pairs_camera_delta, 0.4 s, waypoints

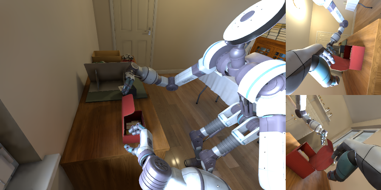R -130 -22 987, -39 90 -19, 22 -11 -97, 52, tips 21 22 154, 30 94 155, 6 95 154. L -58 214 656, -69 17 71, -37 76 -53, 52, tips 22 -22 153, 30 -94 154, 6 -94 154. Base. Camera 726, 4 -83 -56

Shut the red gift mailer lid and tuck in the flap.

R: position x=+7 y=+3 z=+21 rotation rx=+5.1 ry=-28.1 rz=+15.3 thumb thumb_x=+0 thumb_y=+0 thumb_z=+0 index index_x=-1 index_y=+0 index_z=+0 middle middle_x=+0 middle_y=+0 middle_z=+0 | L: position x=-7 y=+11 z=+4 rotation rx=-1.4 ry=+0.4 rz=+14.0 grip=+1 thumb thumb_x=+1 thumb_y=+0 thumb_z=+0 index index_x=+0 index_y=+0 index_z=+0 middle middle_x=+0 middle_y=+0 middle_z=+0 | base forward=+0 left=+0 turn_left=+0.0
